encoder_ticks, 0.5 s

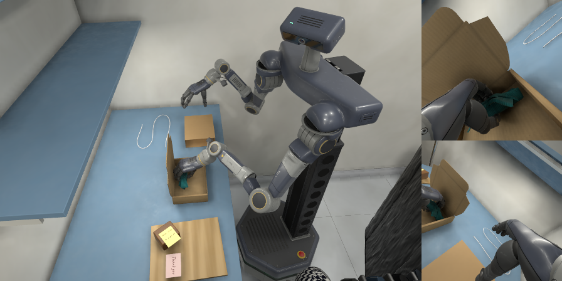R joints 88 35 -47 123 58 -91 -14, 410 -354 219, 25 4 -97, 95 16 25, 96, tips 15 -12 123, 21 106 124, 4 106 125, -13 107 122, -28 104 102. L joints 8 40 -77 82 -9 -65 65, 532 -68 28, 27 -3 -96, -94 19 -27, 32, tips 15 -25 124, 21 -72 125, 4 -72 126, -13 -74 122, -28 -72 109. Torso joints 634. Base. Camera 576 809 1026, -15 -73 -67, -97 23 -3
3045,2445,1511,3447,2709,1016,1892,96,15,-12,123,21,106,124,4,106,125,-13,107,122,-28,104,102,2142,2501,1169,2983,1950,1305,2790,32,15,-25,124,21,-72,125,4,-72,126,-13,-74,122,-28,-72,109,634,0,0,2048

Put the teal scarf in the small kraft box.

3044,2445,1511,3446,2708,1017,1893,96,15,-12,123,21,106,124,4,106,125,-13,107,122,-28,104,102,2142,2501,1170,2983,1951,1305,2790,36,15,-22,124,21,-74,125,4,-75,126,-13,-77,122,-28,-75,109,634,0,0,2048
